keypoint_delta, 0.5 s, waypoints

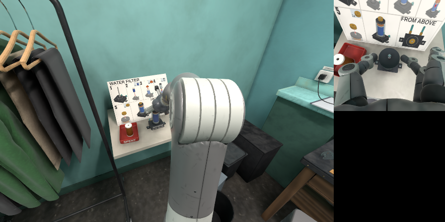R -69 467 721, -36 71 61, 86 1 51, 63, tips 0 -45 176, 30 111 168, 0 41 178, -30 110 168. Base. Head -41 33. Camera 601, 0 55 83, 100 0 0

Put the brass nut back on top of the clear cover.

R513447513520516485476508481t500511500i500514489m500490500r500515489 B500500500 E501500
